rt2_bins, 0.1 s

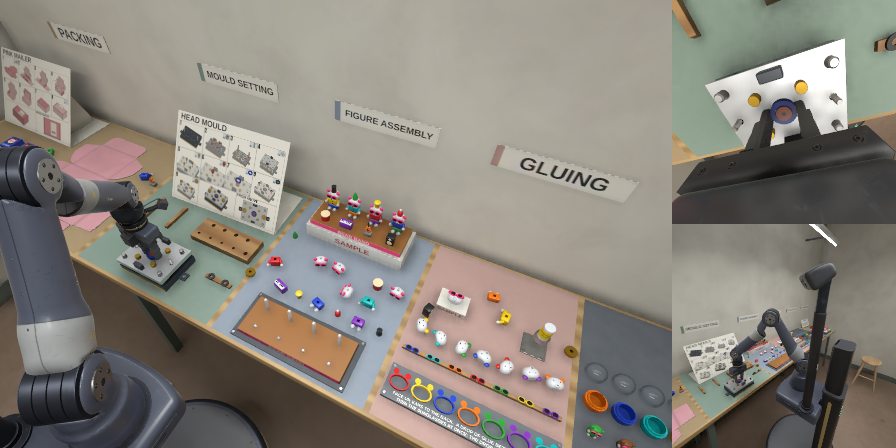R 432 245 865, 0 0 -100, -3 -100 0, 35. Base. Camera 48 -525 1736, 61 29 -74, 43 -90 0

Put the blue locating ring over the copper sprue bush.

0 128 128 128 128 128 128 151 128 128 128
